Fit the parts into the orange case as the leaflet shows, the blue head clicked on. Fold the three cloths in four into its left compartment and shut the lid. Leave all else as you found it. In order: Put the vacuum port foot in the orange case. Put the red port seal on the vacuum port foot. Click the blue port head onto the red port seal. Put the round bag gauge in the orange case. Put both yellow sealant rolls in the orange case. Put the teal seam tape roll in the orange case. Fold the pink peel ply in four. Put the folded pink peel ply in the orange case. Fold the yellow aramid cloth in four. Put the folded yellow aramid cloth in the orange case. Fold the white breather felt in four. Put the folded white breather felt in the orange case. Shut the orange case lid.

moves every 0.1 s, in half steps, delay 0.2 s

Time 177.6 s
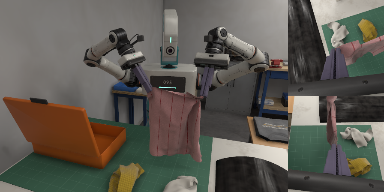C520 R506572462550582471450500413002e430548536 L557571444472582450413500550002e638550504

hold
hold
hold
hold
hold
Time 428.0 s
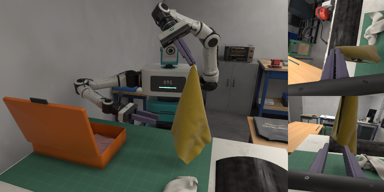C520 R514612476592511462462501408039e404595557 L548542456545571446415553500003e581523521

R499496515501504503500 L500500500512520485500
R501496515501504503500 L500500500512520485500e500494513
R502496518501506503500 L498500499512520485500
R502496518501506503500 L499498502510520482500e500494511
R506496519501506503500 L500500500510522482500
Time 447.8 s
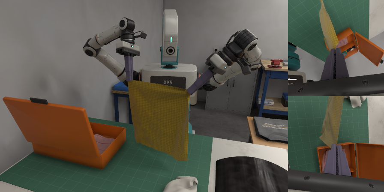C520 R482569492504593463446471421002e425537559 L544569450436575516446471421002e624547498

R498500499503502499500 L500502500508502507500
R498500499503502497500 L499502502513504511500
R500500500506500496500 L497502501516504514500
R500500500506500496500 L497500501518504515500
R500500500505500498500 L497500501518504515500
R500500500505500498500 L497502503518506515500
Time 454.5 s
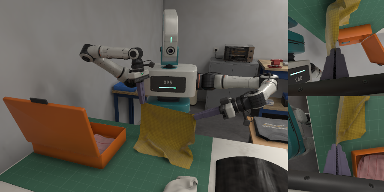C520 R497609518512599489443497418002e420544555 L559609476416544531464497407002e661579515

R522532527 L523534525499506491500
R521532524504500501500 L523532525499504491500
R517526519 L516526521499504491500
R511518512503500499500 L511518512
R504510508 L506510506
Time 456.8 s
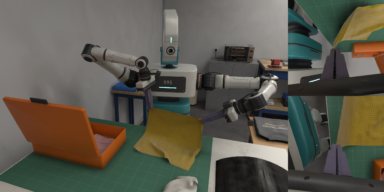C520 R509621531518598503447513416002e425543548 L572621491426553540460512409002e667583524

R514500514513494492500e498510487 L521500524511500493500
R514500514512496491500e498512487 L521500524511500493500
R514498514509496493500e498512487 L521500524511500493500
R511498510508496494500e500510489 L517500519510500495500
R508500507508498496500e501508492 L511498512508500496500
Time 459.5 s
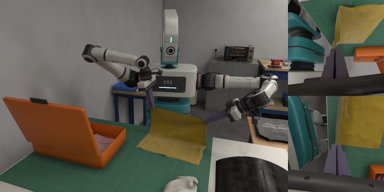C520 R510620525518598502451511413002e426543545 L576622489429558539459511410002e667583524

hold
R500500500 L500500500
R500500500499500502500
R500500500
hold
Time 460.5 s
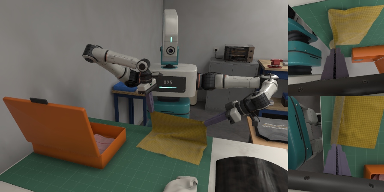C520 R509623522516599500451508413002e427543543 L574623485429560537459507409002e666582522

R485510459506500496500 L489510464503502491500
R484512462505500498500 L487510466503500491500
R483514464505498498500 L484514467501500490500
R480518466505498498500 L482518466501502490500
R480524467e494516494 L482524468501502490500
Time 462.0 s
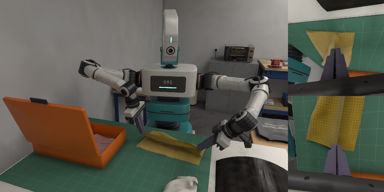C520 R496643497524596515454525415002e422562533 L562643461450574545457524413002e638577492

R492538487503502499500 L491540482499508491500
R494532487 L494532487498506493500
R494522492 L495522490498504495500
R499510497500500500500
hold
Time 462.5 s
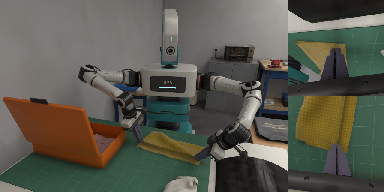C520 R493653493525595517453527416002e422568529 L560653456459577548454527416003e627581486

L501502498500500500500
hold
hold
hold
R498494495503500499522 L498498495500500500521
R495492490 L496494492
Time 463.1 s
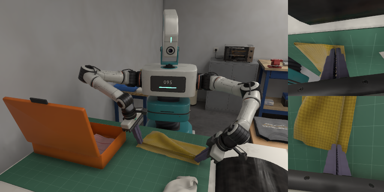C520 R493654493525595517453527416002e422569529 L559654456459578548453528416003e625582485

L496496494
R500498500
Re501492503
Le499492502
hold
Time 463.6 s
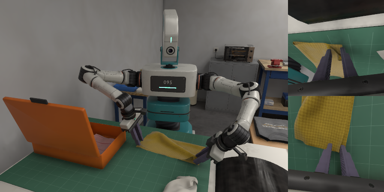C520 R493653491526595518454528416024e422569529 L559653455460578548453528416024e624582485

hold
hold
hold
R496478494497500501504 L506478489496500499504
R491454490493500502510 L514454479492500499510
R491442490490498503500 L515440476487502500500
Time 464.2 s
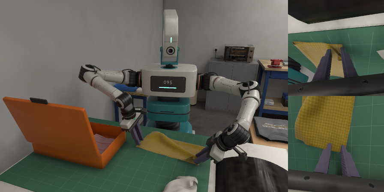C520 R493652491526595518454528416024e423568529 L559653455459578548453528416024e624581485

R493444491490496505512 L513442481485506499512
R495458490490488503500 L509456493483512500500
R499474491493480502500 L505472504479518499500
R503482492494476500500 L502480511477522498500
R507484492494476500500 L500480519477522498500
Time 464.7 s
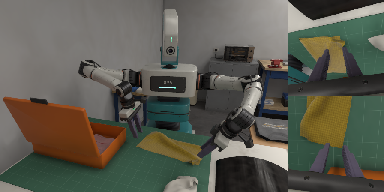C520 R491639489522597511457520412036e422562533 L562640450462583540449517416036e626573487

R509486493494476500500 L500482525477522498500
R512488491494476500504e512490491 L500484530479522499504
R514488490492476499500 L499486534478520501500
R515488488492476499505 L497488537478520501505
R517492489494476500500 L496488541477520498500
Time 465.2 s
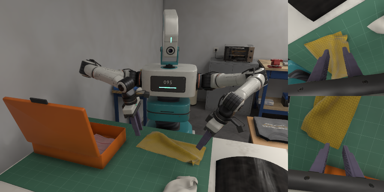C520 R493635487520598510478514403036e424561531 L562634456470591528433501426036e633566492

R519494488494476500500 L494490540477522498500
R519494488492476499500 L494492540479522499500
R519494488492476499503 L494492542479520499500
R517496487494476500500 L494494542479520499500e517480525
R520496486494476500500 L492496540479522499504e514484522
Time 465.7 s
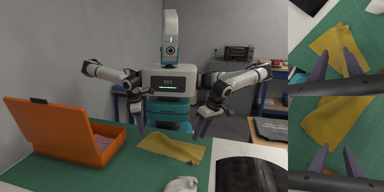C520 R498632483518598507501507400041e428560527 L561632467475596513419486442041e641562499

R520498486494476500500 L492498535479522499500
R519498488494476500503 L490498535479522499505
R517500487496474499500 L489498532484524497500
R517500487499472497500 L489500532487526493500
R520500486501472496500e521504482 L487502531490528492500
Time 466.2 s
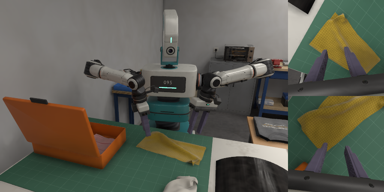C520 R503631480517598505525501403047e433561523 L559630477477597497410477464046e645558505

R522500486501472496503 L487502531493528491503
R522502486501472498500 L486502533493528491500
R522502486501472498500 L486502533492528493500
R522502485501472498500 L484504533492528493500
R523504483501472496503 L482504532490528492503
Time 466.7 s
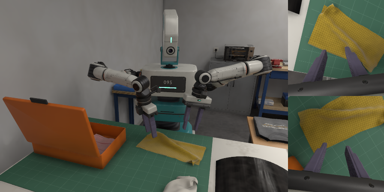C520 R508632476517598511550500413050e439563517 L555631486483598492402482491049e641554504

R523504483503472499500 L481504531490528492500
R523504483503472499500 L481506531492528493500e465478492
R526504481501472498500 L481508531492528493500e462476493
R526506481501472496500 L479508531492528493503
R526508481501472496500 L477508530492528493500
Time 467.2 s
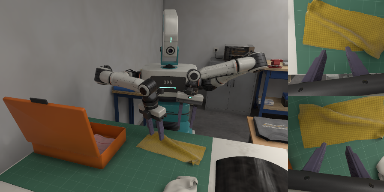C520 R515632471515597518572501430053e449567510 L551632495487598488402490519052e632549501

R526508481501472498503 L477510528492528493500
R521506484500478500500 L483510524494522494500
R515504488499486497500 L488506517495514496500
R508502496499492497500 L493502508
R503502499500498500500 L497500503500502500500
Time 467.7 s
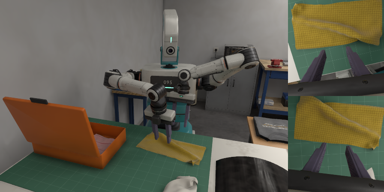C520 R521634466512597523587500451055e461571505 L545634503491598482410499544055e620544499

hold
R500500500
hold
hold
hold
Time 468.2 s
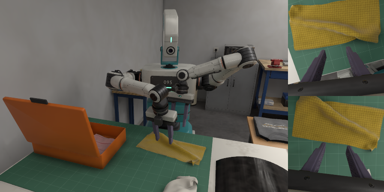C520 R522635466512597523589500454056e462571505 L544635504491598482411501546055e619544498

R499502497 L502512482500500500497
R498506493500500500503 L503526461503500499500
R499514491 L503540450
R498520493500500500504 L503552450503500499488
R499524496 L503562467503500499500
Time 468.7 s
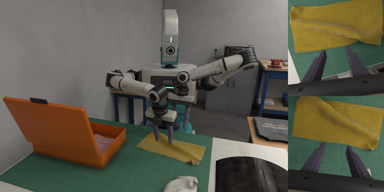C520 R522635465512597523589500454056e463572505 L544637500491598483411500546052e619546497

R499528497 L502564484e486528480
R500526500 L500554494e484518486
R500518500 L499540497
R500510500 L499520502
L499506502
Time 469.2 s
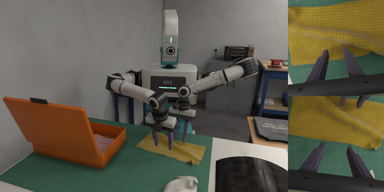C520 R522642464512597523589500454060e463575504 L545653492492599485411500546040e617555491

hold
hold
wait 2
L501502503
L502502505
L506502508
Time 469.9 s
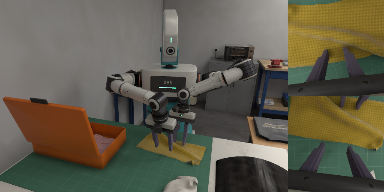C520 R522643464512597523589500454060e463576504 L545656493492598484411500546040e616556490

L507504511
L507504511
L506504513
L506504513
L508506513
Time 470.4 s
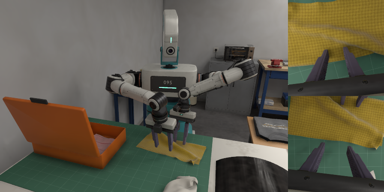C520 R522643464512597523589500454060e463576504 L546656495492598484411500546040e617556490

L508506513
L508506513503500499500
L507506511
hold
hold
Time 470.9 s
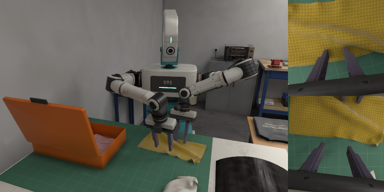C520 R522643464512597523589500454060e463576504 L547656497491598484411500546040e617556490

hold
R506502502 L505500504
R513506505504500499500 L505494504
R520512509508500496500 L503488499
R524516511508500494500 L504486495
R526516509508500494500 L505490491
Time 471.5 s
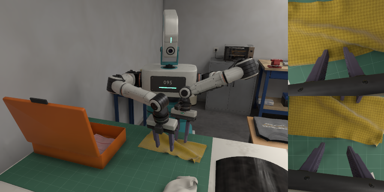C520 R524644465513596525589500454060e464576504 L548655498492598485411500546040e618555491

R526516509508500496500 L508494490501500498500
R528514510508500496500 L514498486
R531514509508500496500 L517500481
R529516508508500496500 L518500479
R525516509508500496500 L516502480
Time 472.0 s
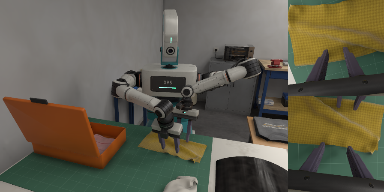C520 R531648468517593533589500454060e469581502 L550653495493599485411500546040e622555492

R516520510 L508506488
R509522510503500499500 L503510492
R506520508 L499514496500500500500
R503516503e500504500 L500516500
R500510500e500498500
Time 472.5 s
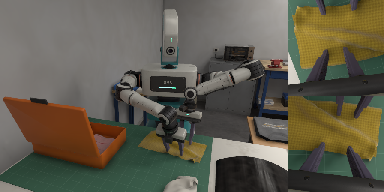C520 R536653470519591537589501454060e474586501 L553655491493599485411500546040e626557493

hold
L500504500
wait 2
R502502501
R501506503
R501510503
R502510505
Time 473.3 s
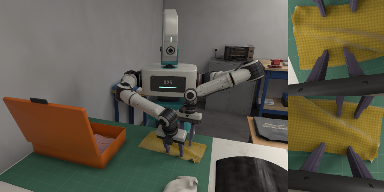C520 R536655470519591537589500454060e474586501 L553656491493599485411500546040e626558492

hold
R501510503
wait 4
L501502503
L504502508
L505504510
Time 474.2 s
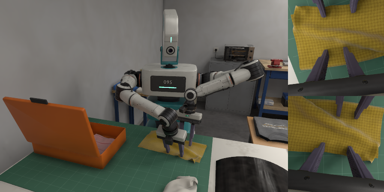C520 R537655471519591537589500454060e474586501 L553656491493599485411500546040e626558492

L507504511
L507504511
L507504511
L507504511
L509506512
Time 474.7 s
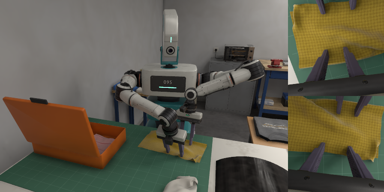C520 R537655471519591537589500454060e474586501 L554656493492599485411500546040e626558493

L508506513
L508506513
L508506513
L508506513
L509506512
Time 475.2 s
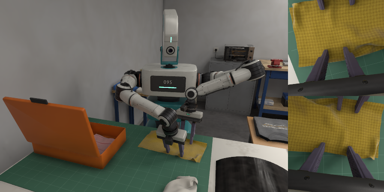C520 R537655471519591537589500454060e474586501 L555656495492598484411500546040e627558493

hold
hold
hold
R500498500 L504496506
R497488497500500500503 L502486507503498499505
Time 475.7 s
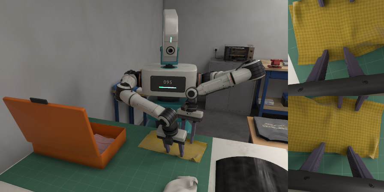C520 R537655471519591537589500454060e474586501 L556656497492598484411500546040e628558493

R494478492498500499500 L494480504503496499500
R491476488497500501506 L487480506503496499509
R484482490495498502500 L476488515
R479490495495498502503 L465496522503498499504
R472494496495498502500 L462500525503496497500
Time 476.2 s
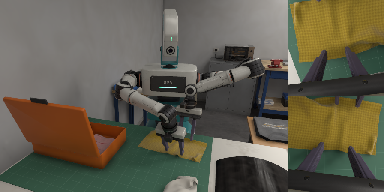C520 R535651469518592536589500454066e474584501 L554652498493599486410500544049e627556494

R467498497495498502504 L462500523503496499500
R468498499495498502500 L474508519502496501500
R472500501 L485518512502496501500e470500494
R479500499499498502500 L494524506
R485500499 L497522501500498500500
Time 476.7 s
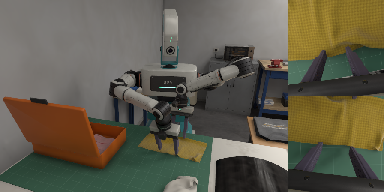C520 R527650468516594531590500456073e467581502 L545653504495599488409500541053e614554490

R494500500500498500500 L504518501
hold
hold
L502504501502500501495
hold
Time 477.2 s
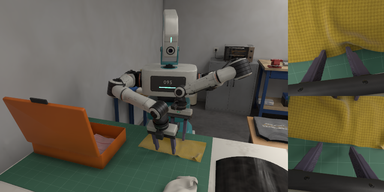C520 R525650468515594531590500457073e464581503 L545656505495599488408501540053e610555489

L502504501500500500500
hold
hold
L500504500
L500506500502500501494
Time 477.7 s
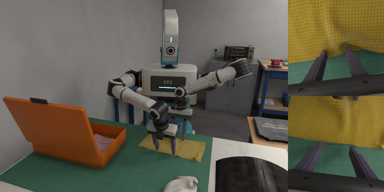C520 R525650468515594531590500457073e464581503 L545656505496599488408501540049e610555489

hold
L500504500500500500494
hold
L500504500499500502494
hold
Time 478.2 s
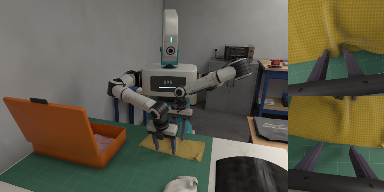C520 R525650468515594531590500457073e464581503 L545656505496599488408501540038e610555489

L500504500502500501495
hold
L499504502502500501494
hold
L499504502499500502494
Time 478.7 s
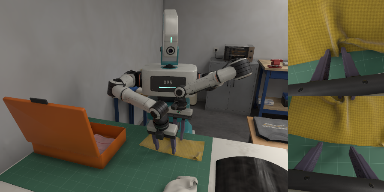C520 R525650468515594531590500457073e464581503 L545656505496599488408501540023e610555489

hold
L497506501502500501494
hold
L497504501
L498504499499502502500
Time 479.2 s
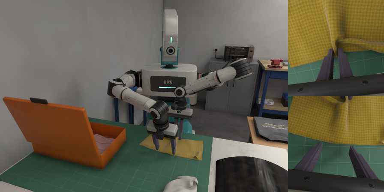C520 R525650468515594531590500457073e464581503 L545656505496599488408501539013e610555489

hold
hold
hold
L500502500499498502494
L500498500499498504494
L498498499499500504494
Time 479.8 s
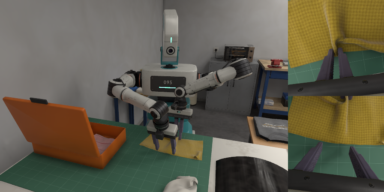C520 R525650468515594531590500457073e464581503 L545656505496599488408501540012e610555489

hold
hold
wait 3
L500494500
R501500503 L501488498497502501500
R502498505 L501482498495502502495
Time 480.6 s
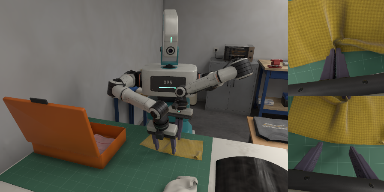C520 R525650468515594531590500457073e464581503 L545656505494599487408499540004e611555489

R504498506 L499476497493502502500
R504498506 L498474495493502502500
R504498508 L499474496492502504500
R504496508 L499476496492502504500
R504496506499500502500 L499476496493502502500
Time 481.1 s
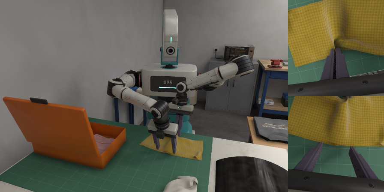C520 R525649470515594531590500457073e464581503 L545650504492598482409500541003e613552491

R503498503 L499480497496502501500
R501500503 L499486497496502501500
hold
hold
hold
